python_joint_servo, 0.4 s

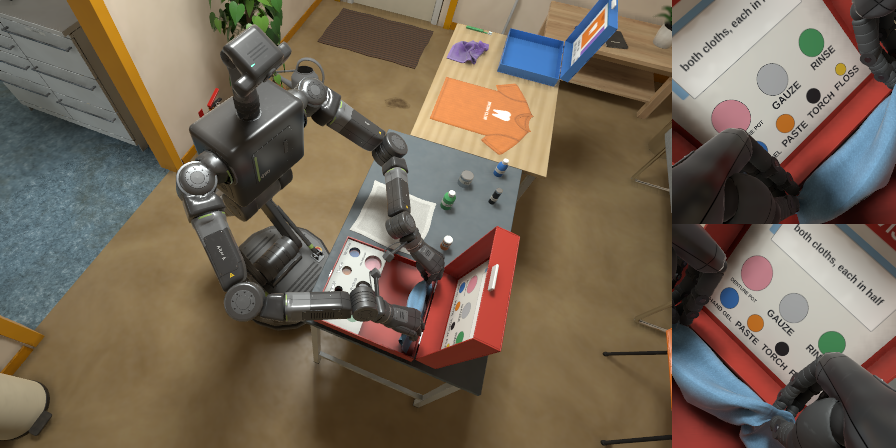R joints 66 25 -73 71 -131 37 -159, 658 -66 858, 23 13 -96, 84 48 26, 0, tips 16 41 122, 20 56 125, 4 56 125, -13 52 122, -28 54 109. L joints 58 26 -68 85 13 -63 64, 628 104 845, 27 0 -96, -96 -1 -27, 0, tips 14 -38 125, 21 -50 126, 4 -48 126, -13 -47 121, -28 -49 110. Torso joints 292. Base. Camera 657 -475 1949, -30 43 -85, 78 62 3
right.servo_j([1.155, 0.443, -1.268, 1.239, -2.279, 0.642, -2.772])
right.gripper.move(0.000)
right.move_thumb(0.016, 0.041, 0.122)
right.move_index(0.020, 0.056, 0.125)
right.move_middle(0.004, 0.056, 0.125)
right.move_ring(-0.013, 0.052, 0.122)
right.move_little(-0.028, 0.054, 0.109)
left.servo_j([1.007, 0.449, -1.186, 1.487, 0.227, -1.099, 1.121])
left.gripper.move(0.000)
left.move_thumb(0.014, -0.038, 0.125)
left.move_index(0.021, -0.050, 0.126)
left.move_middle(0.004, -0.048, 0.126)
left.move_ring(-0.013, -0.047, 0.121)
left.move_little(-0.028, -0.049, 0.110)
torso.move(0.292)
base.move(0.000, 0.000, 0.000)

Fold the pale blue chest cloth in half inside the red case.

right.servo_j([1.125, 0.473, -1.265, 1.289, -2.325, 0.621, -2.731])
right.move_thumb(0.016, 0.045, 0.121)
right.move_index(0.020, 0.053, 0.124)
right.move_middle(0.004, 0.056, 0.124)
left.servo_j([0.972, 0.457, -1.191, 1.526, 0.167, -1.112, 1.164])
left.gripper.move(0.001)
left.move_thumb(0.016, -0.052, 0.121)
left.move_index(0.020, -0.042, 0.123)
left.move_middle(0.005, -0.044, 0.123)
